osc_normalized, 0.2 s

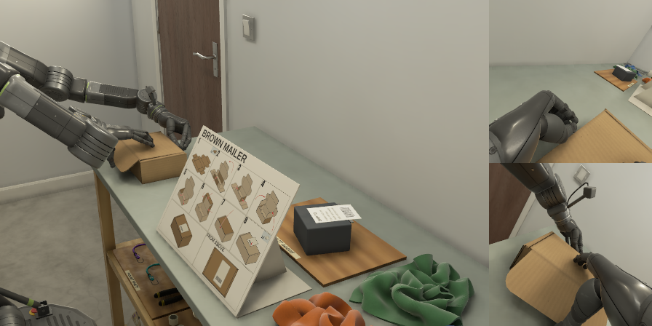R 426 -29 879, 33 2 -94, 94 5 33, 96, tips 12 -19 118, 21 117 117, 4 119 118, -13 117 115, -27 109 99. L 591 -39 883, -28 -74 -61, -94 35 0, 0, tips 14 -43 123, 22 -52 126, 4 -50 125, -13 -51 122, -28 -53 109. Base. Camera -54 -1701 1571, 43 81 -39, 88 -47 -1

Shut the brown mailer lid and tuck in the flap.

[0.000, 0.013, -0.004, 0.003, -0.054, -0.002, -1.00, 0.006, -0.007, -0.004, 0.000, -0.006, 0.000, -0.006, -0.008, 0.006, 0.000, 0.000, 0.000, -0.002, 0.008, -0.005, 0.000, 0.000, 0.000, 0.000, 0.000, 0.000, 1.00, 0.000, 0.000, 0.000, 0.000, 0.000, 0.000, 0.000, 0.000, 0.000, 0.000, 0.000, 0.000, 0.000, 0.000, 0.000, 0.000, 0.000, 0.000]
